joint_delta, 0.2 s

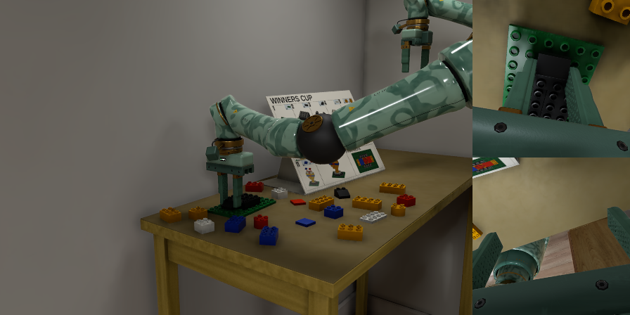R joints 123 49 -91 75 -134 141 153, 543 -361 1134, 0 0 -100, 0 -100 0, 110. L joints 64 32 -34 58 89 -123 -29, 608 375 830, 0 0 -100, 98 19 0, 30. Torso joints 276. Base. Camera -168 1009 1134, 75 -63 -19, -65 -76 -2

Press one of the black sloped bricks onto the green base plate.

R499500500499500500500500 L498498500495493509492490 B500500500
